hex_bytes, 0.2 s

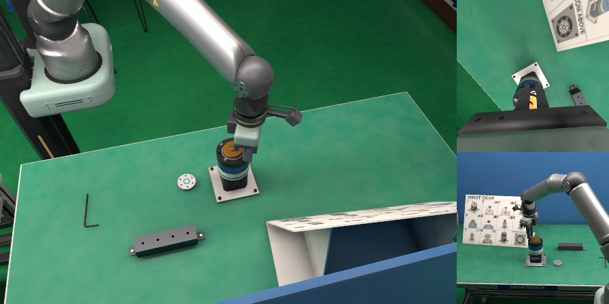R 35 680 520, 0 100 0, -19 0 -98, 12. Camera 827, -1 79 61, 100 2 0

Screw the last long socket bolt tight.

7F87E77FF7FD7FF51FE4B
